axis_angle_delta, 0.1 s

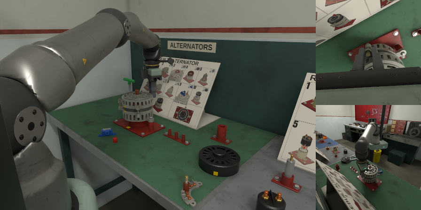R 651 -386 127, 0 0 -100, -100 -8 0, 15. Base. Camera -272 -118 404, 90 -29 -32, -31 -95 -1

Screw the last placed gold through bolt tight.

position: 0.4 0.1 0.0; rotation: 0.00 0.00 1.00 27.3; gripper: 1.6
base: 0.0 0.0 0.0
